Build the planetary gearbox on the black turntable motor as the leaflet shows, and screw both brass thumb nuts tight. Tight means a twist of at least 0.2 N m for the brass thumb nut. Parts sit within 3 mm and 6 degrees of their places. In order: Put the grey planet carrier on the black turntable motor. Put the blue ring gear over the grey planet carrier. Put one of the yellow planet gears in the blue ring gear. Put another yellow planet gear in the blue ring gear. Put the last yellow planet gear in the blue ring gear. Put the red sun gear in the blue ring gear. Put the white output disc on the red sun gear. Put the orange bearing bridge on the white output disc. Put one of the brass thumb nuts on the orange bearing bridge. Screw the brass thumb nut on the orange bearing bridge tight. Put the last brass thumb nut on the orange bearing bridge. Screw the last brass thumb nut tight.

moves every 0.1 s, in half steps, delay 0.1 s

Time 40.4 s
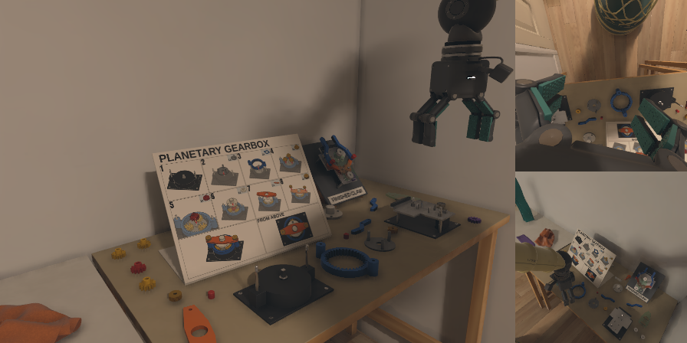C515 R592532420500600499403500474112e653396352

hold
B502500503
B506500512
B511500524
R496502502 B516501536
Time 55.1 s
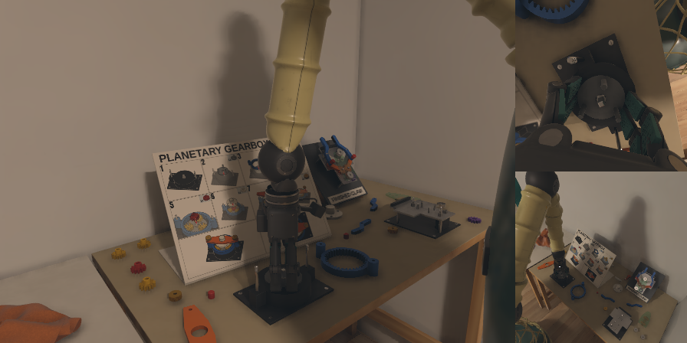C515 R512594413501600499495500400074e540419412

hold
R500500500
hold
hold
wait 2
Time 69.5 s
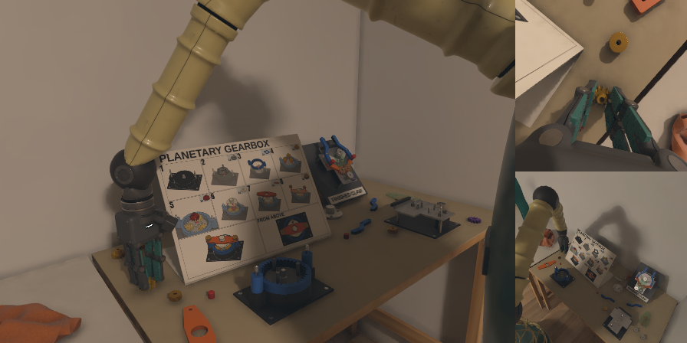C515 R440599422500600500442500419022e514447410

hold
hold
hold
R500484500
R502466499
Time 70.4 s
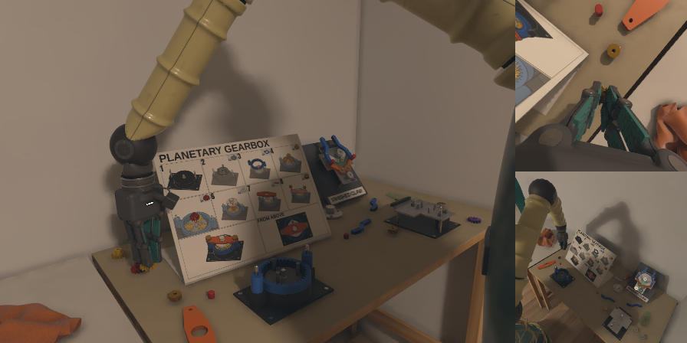C515 R443585421500600500442500419012e519438408

R587448482500504500500
R596456478499504498500e564432491
R600464478499504498500e564438491
R603468479499504498500e562442487
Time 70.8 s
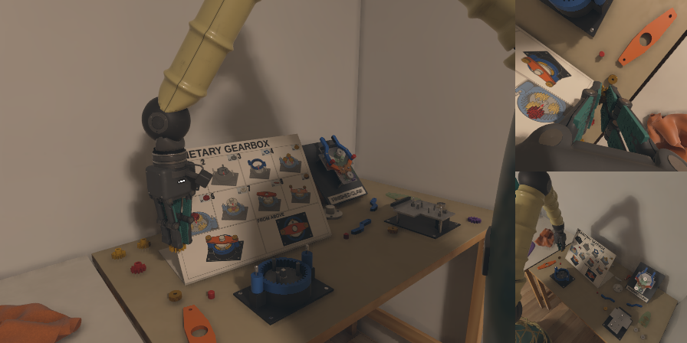C515 R462574416499600500439500421012e532422405

R602470478499506498500e562444483
R602470478e562448483
R605478479499504498500e561454483
R605492479499506498500e552462483
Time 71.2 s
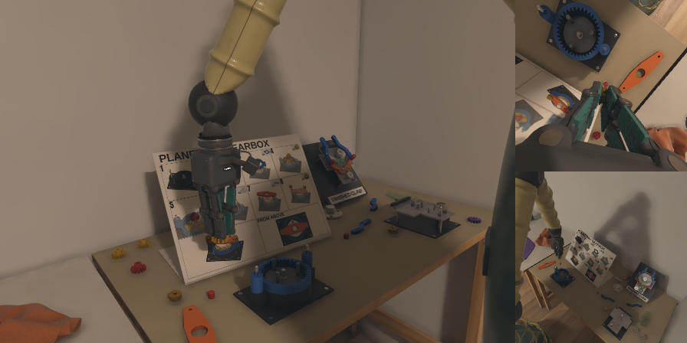C515 R485567411499600500437500423012e546409401

R600510478e533474485
R592528480499504498500e513488490
R568550484e482510495
R542562492e457526502
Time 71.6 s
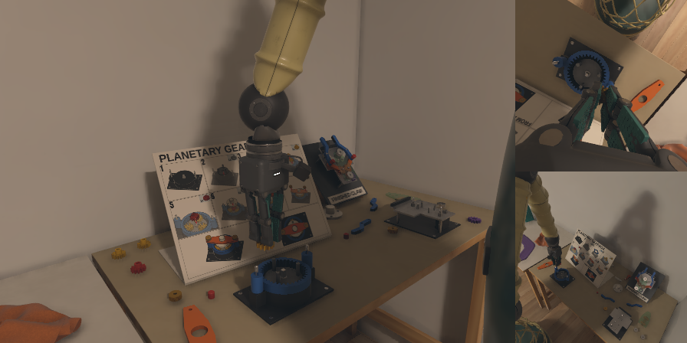C515 R506571407499600500434499425012e554403397

R518552496e456528505
R506534499e469522503
R502516499e483512501
Re496504500
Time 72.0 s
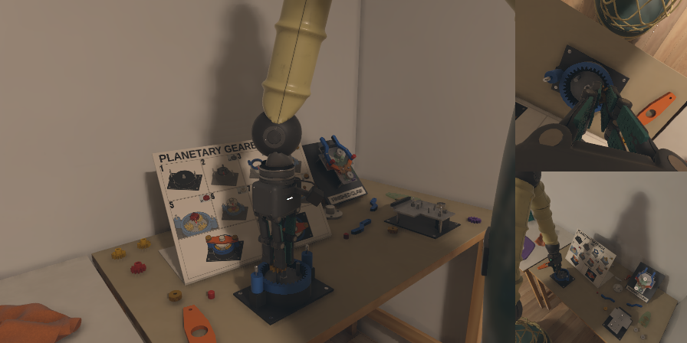C515 R510581406500600500434500425012e546408398

hold
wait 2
R500500500500502500500
R500504500
R502506499
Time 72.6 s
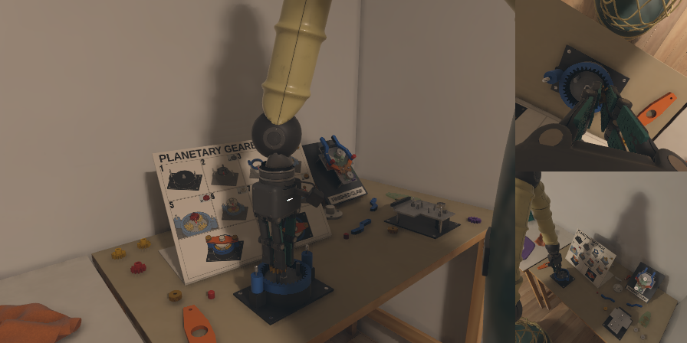C515 R509581406500600500433500425012e545408398

R500506500
R500506500
R500508500
R500510500
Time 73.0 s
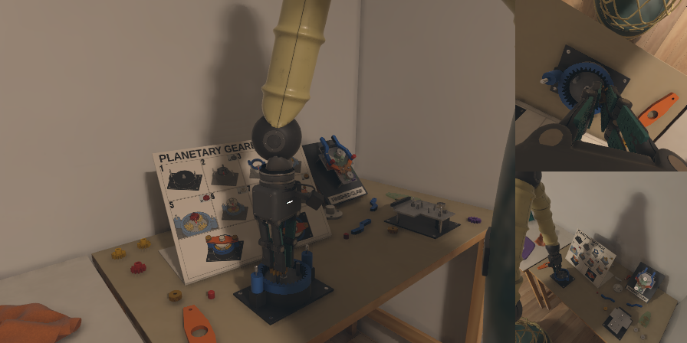C515 R510582406500600500433500426012e544409398

R500510500
R500510500
R500510500
R500512500
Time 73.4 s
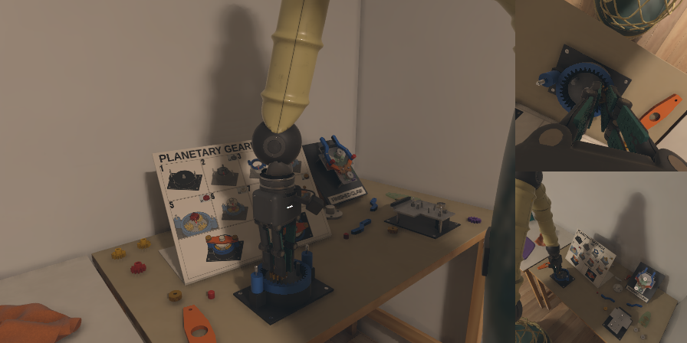C515 R510585406500600500433500426012e542411399

R500512500
R500512500
R500510500
R502510499
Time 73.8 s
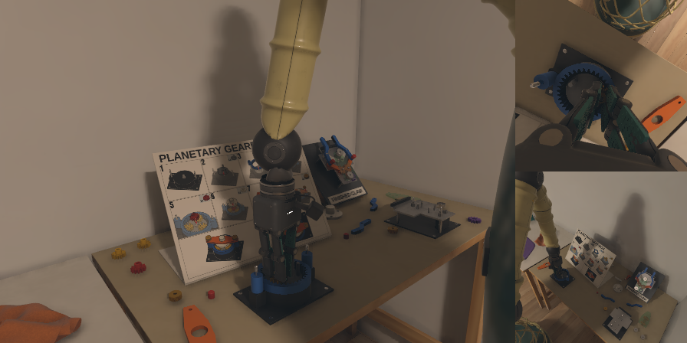C515 R510588406500600500433500426012e539414399

R502510499
R500506500
hold
hold
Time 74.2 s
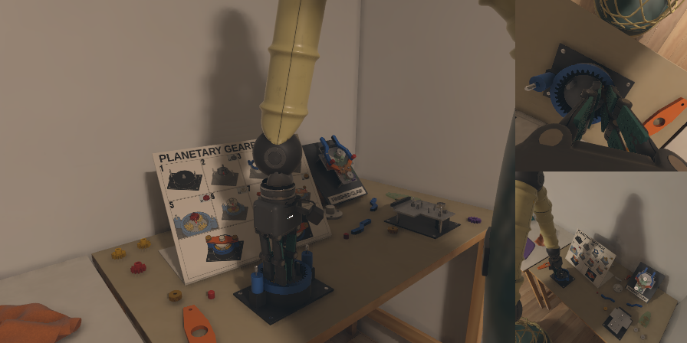C515 R510589406500600500433500426012e538414399

R500502500500500500504
hold
hold
hold
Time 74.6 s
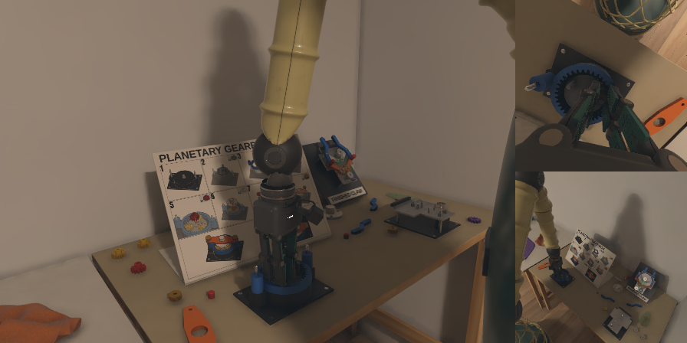C515 R510589406500600500433500426015e538414400

hold
hold
R499486498
R499468498
R497442499502502499500
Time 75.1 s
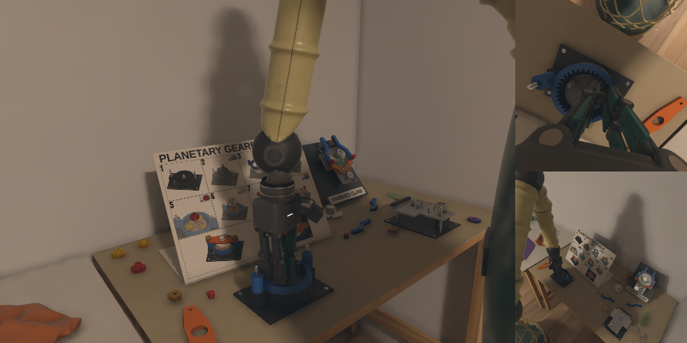C515 R510587406500600500433500426016e539414399

R488422497500504500522
R465422492500514500500e556456483
R443434491500524500500
R422448487500530500500
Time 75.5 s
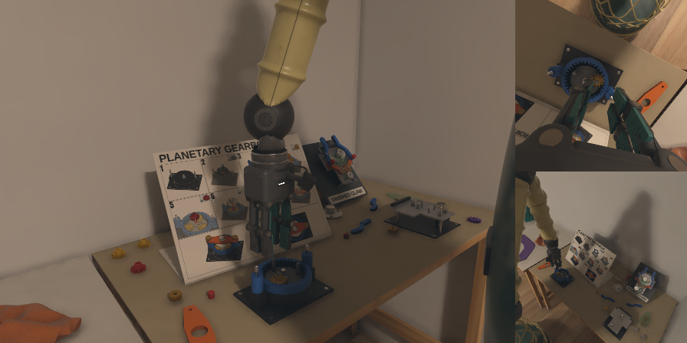C515 R504571405500600500428500431038e551404395

R410460486500534500500
R406470486500536500500
R407478490498536501500
R407482494498536501500
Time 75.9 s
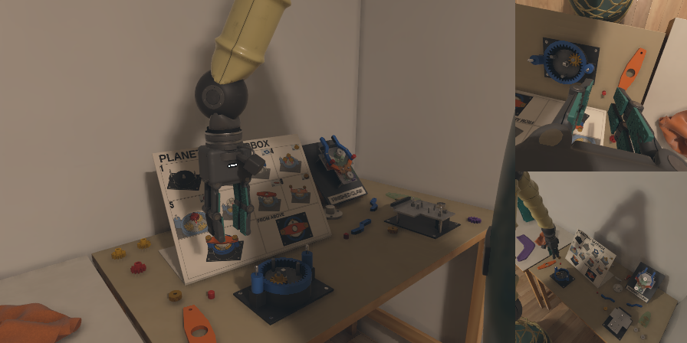C515 R485563403501600501412501452038e548403386

R408482500501536502500
R410482510501536502500
R411482521499536503500
R414482533499536503500
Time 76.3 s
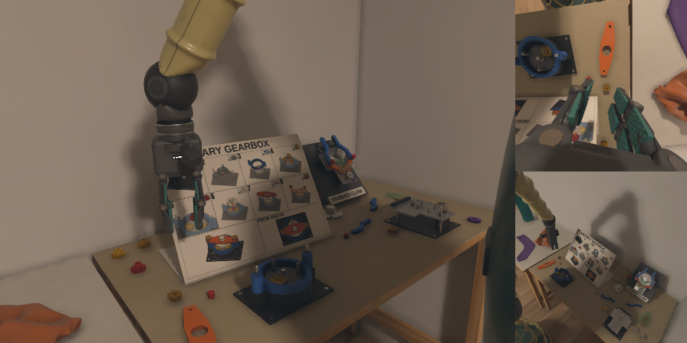C515 R464559404501600500402501479038e538408379

R420484541500536500500
R425482552501536502500e463534510
R430482558501536502500e474532540
R437482568501536502500e475532542
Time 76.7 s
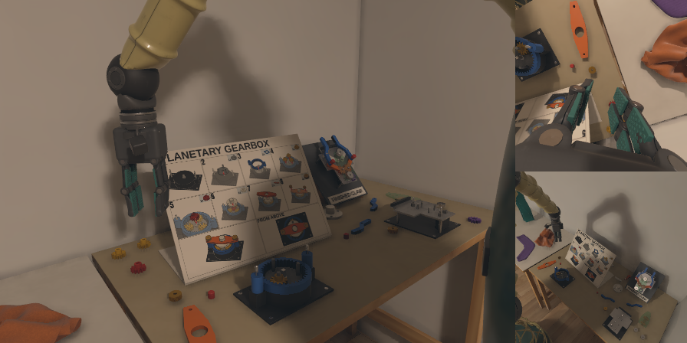C515 R447555414501600500400501507038e529415378

R444484574501536502500
R446484573501536502500
R448482574501536502500
R452482577501536502500
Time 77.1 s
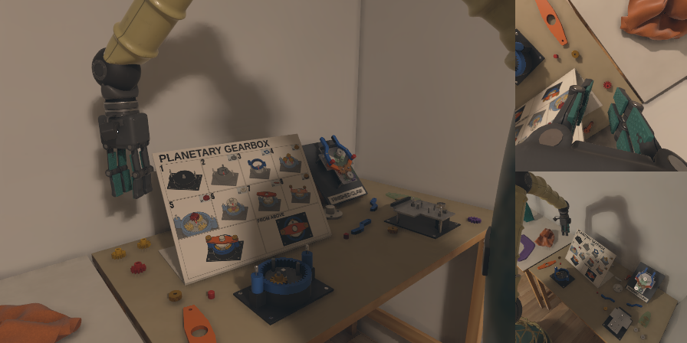C515 R433551433500600500407501538038e521425387

R454486578501534502500
R460494571501532502500
R468506565502530499500
R481532555502524499500
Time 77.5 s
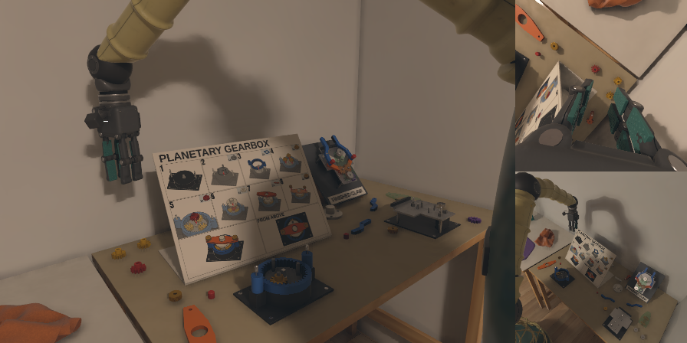C515 R425549448500600499418501557038e516433392

R490558546501518502500
R497580541501516502500
R499594542501516502500
R499598542501514502500
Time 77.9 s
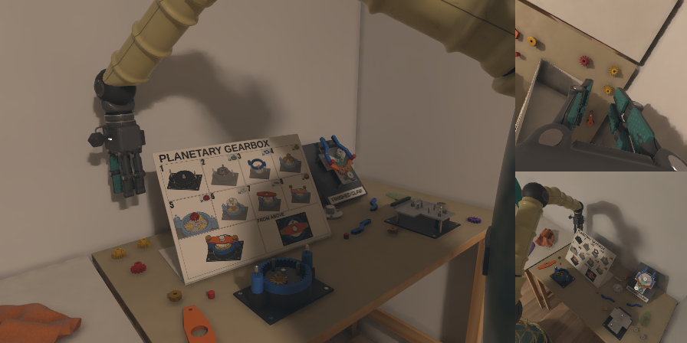C515 R423563458501600500427501569038e510444398

R501598541501514502500
R502590539501516502500
R502582534503514501500
R500558524503510501500
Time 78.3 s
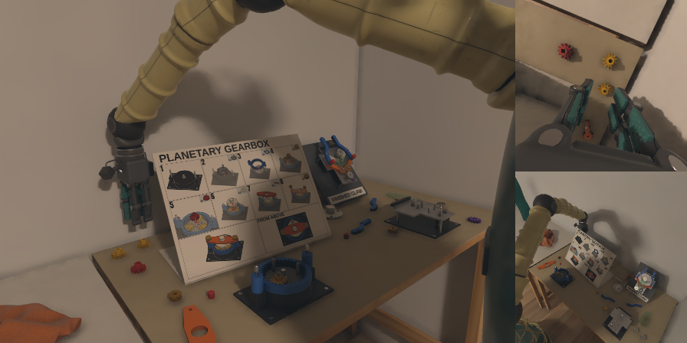C515 R423584467500600499436501577038e505459406

R500534513
R501512506501502502500
hold
hold
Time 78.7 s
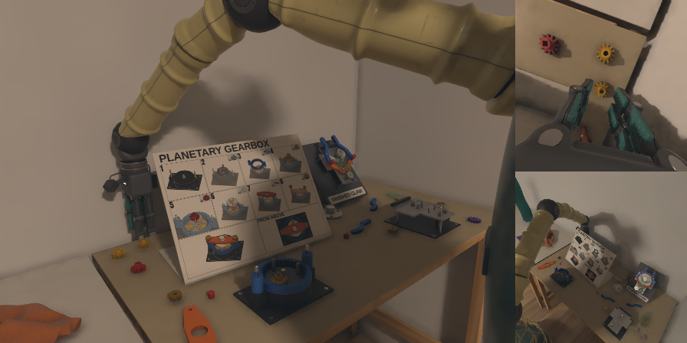C515 R423591470500600500439500579038e503466409

hold
R500510500500500500488
R500522500
R500532500
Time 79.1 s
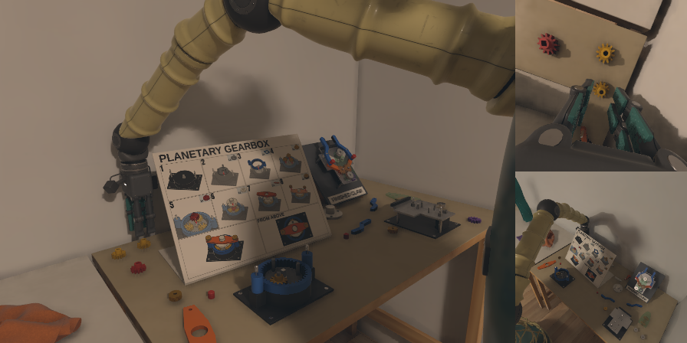C515 R423592470500600500439500579028e503467409

R500534500
R502526499
R500514500
hold
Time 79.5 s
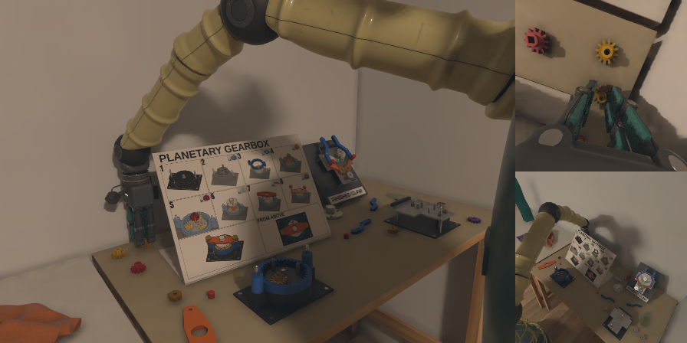C515 R423599470500600500439500579026e502472410

R500500500
R500500500500500500483
hold
hold
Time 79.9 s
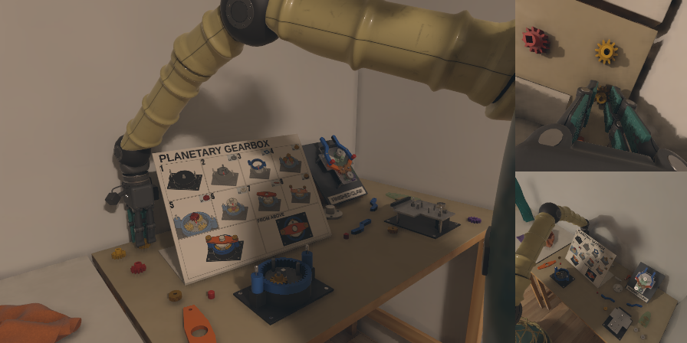C515 R423599470500600500439500579014e502472410

hold
hold
R500498500500500500497
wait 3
R500486500
R502466499
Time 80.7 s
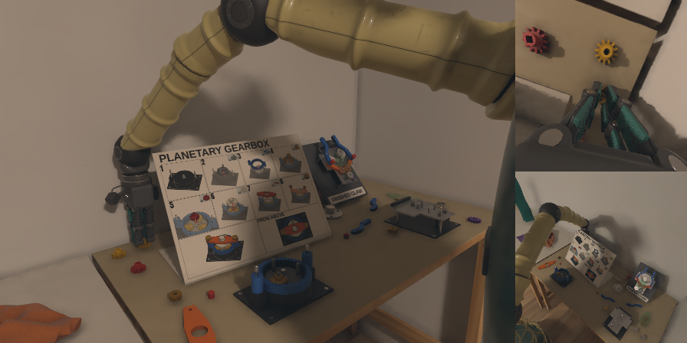C515 R423599470500600500439500579012e502472410

R500436496500498500500e515456495
R500412491
R501402482500494500500
R499400470500490500500
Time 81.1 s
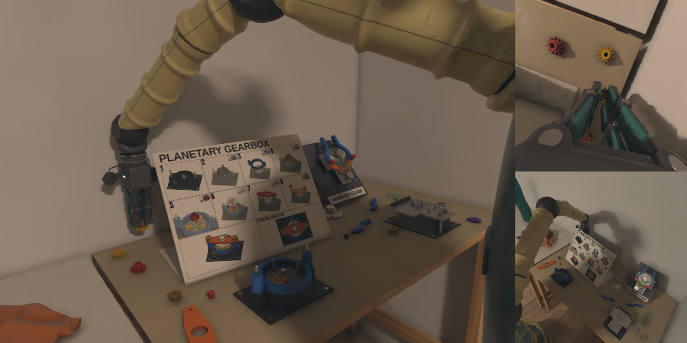C515 R423584469500600500438500578011e504463409

R499400459499486498500
R499400454499484498500
R500402452499484498500
R500406452499484498500
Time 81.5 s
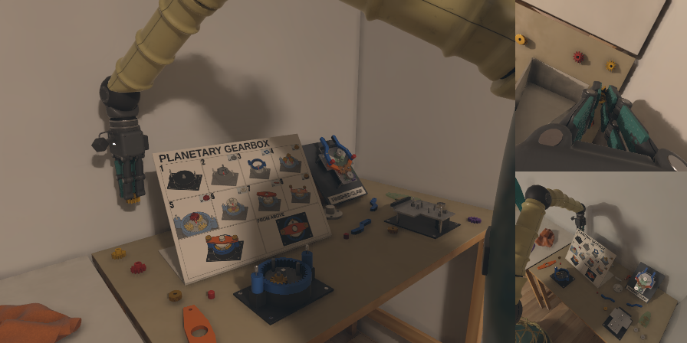C515 R423562460499600500430499571011e509447401

R505426449499484498500
R512450444500482500500
R527480433499476498500
R539502421499470498500
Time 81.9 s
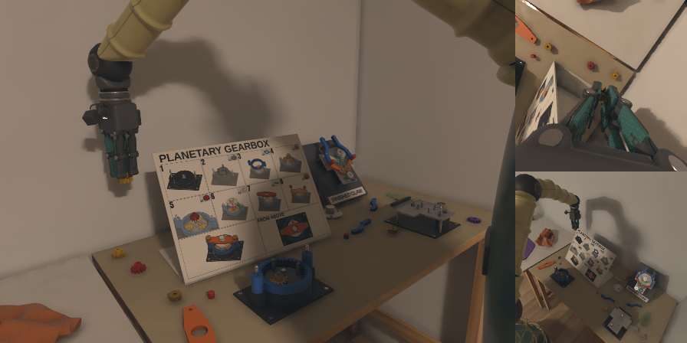C515 R426548446500600500419500559011e516432390

R549514414499466498500e534450473
R554518412499464498500e547448496
R559518412500464500500e548452500
R562518414500464500500
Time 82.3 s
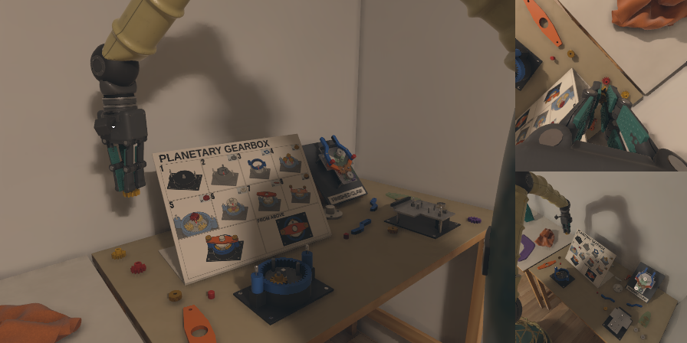C515 R437551427500600501406499535011e525421386

R566516419499464498500
R573516425499464498500
R584518438497464499500
R591518450497466499500
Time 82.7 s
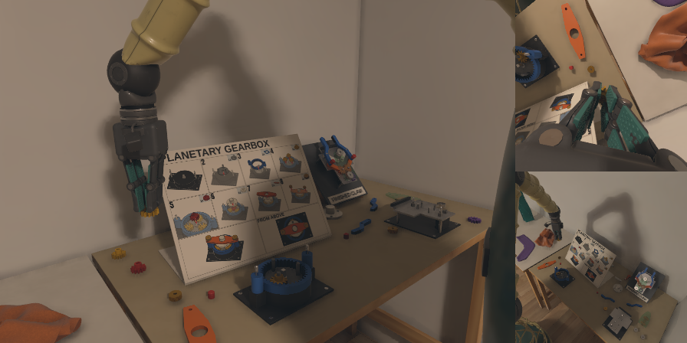C515 R453555410499600501400499507011e534412382

R596518465499466498500
R602520478499464498500e550470528
R605520494499464498500e551474540
R605518509499464498500e551476545
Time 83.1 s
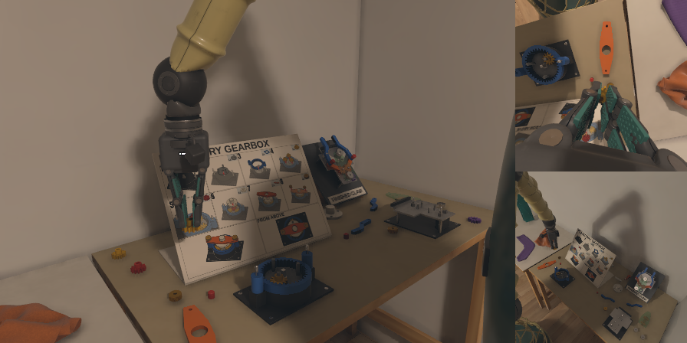C515 R473559404499600501401499483011e543406384

R603518519499464498500e552482547
R603518523499466498500e552484547
R602520526501466497500e549488546
R601522529501466497500e542492544
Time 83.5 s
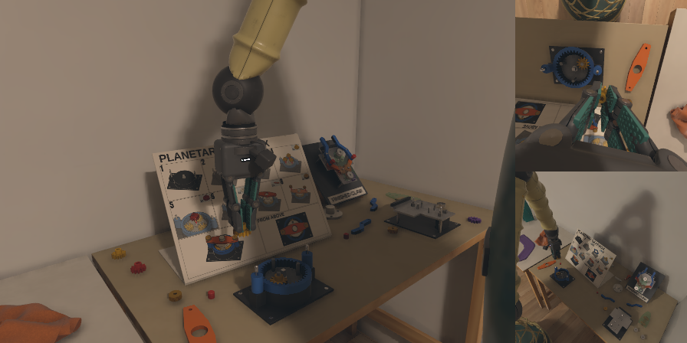C515 R496563408499600500409499457011e555402394

R596528527501466497500
R588536524501468497500
R565552517501478497500
R538562511500488500500
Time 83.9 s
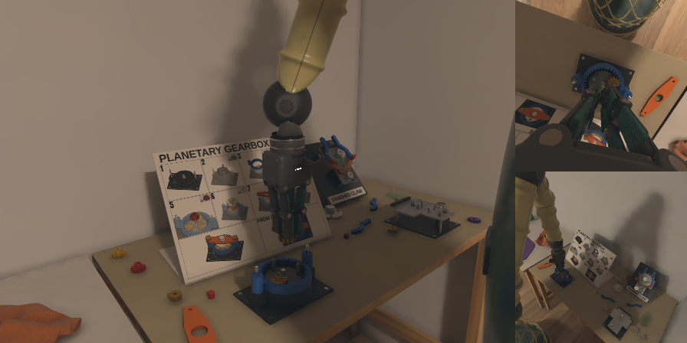C515 R516570413500600500423500436011e562401403

R516554506502494499500
R505534502
R501514497
R500504500500500500500
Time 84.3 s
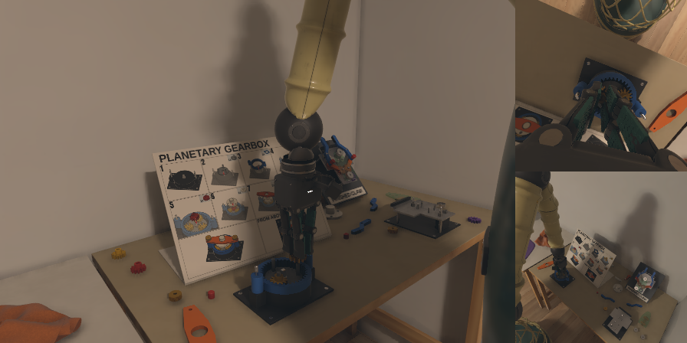C515 R520580414500600501425500433011e553407406

hold
hold
hold
hold
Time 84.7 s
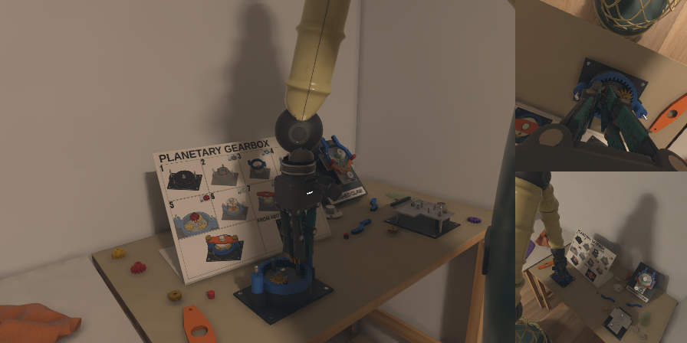C515 R520581414500600500426500433011e553407406

hold
R499500498499500503500
R501502497500500504500
R503504497500500504500
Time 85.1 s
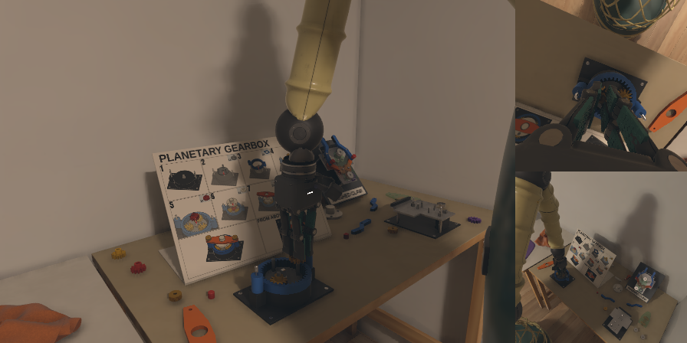C515 R520581414499600500426499433011e553407407

R501506497
R500508500
R500510500
R500510500501498502500
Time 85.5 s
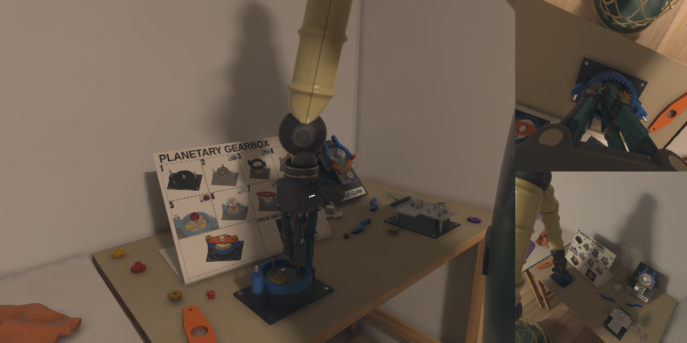C515 R520582414497600500426498433011e552408407

R500512500501496502500
R501512497500494500500
R501512497499494498500
R500510500500496500500
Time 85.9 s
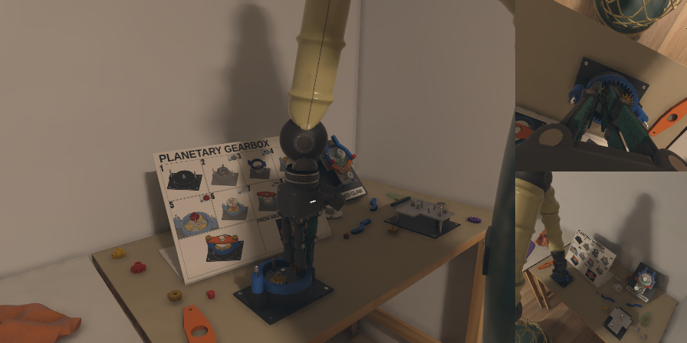C515 R520585413497600500428498431011e549410407

R500510500
R500510500
R502514499
R502518499
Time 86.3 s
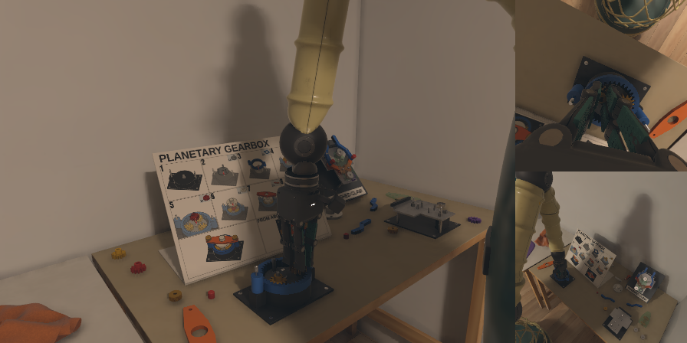C515 R520586414496600500429497430012e548411408

R500500500
R500496500499500498504
R502500499
hold
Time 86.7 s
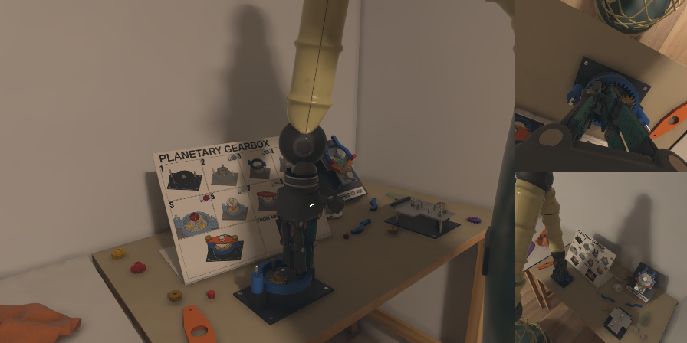C515 R520586414497600500429498430012e548411408

hold
R500498500
hold
hold
